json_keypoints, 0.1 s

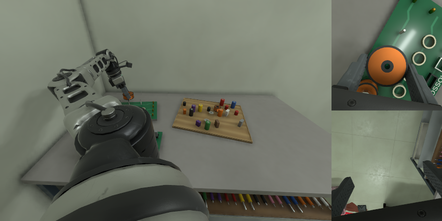R 352 -196 374, 0 0 -100, 0 100 0, 110. L 67 771 86, 33 2 -94, 5 -100 0, 60. Base. Head 72 33. Camera 67 85 406, 26 79 -55, 95 -31 0
{"right": {"points": [352.5, -195.7, 494.3, 352.5, -260.7, 374.3, 352.4, -130.7, 374.3]}, "left": {"points": [27.9, 768.1, 199.0, 69.2, 730.9, 85.5, 65.0, 810.3, 85.8]}, "base": [0.0, 0.0, 0.000], "head": [1.256, 0.582]}

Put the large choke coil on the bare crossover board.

{"right": {"points": [352.6, -196.2, 494.2, 352.6, -261.1, 374.1, 352.6, -131.1, 374.2]}, "left": {"points": [25.5, 769.0, 198.9, 66.5, 737.2, 85.2, 62.8, 806.3, 85.6]}}
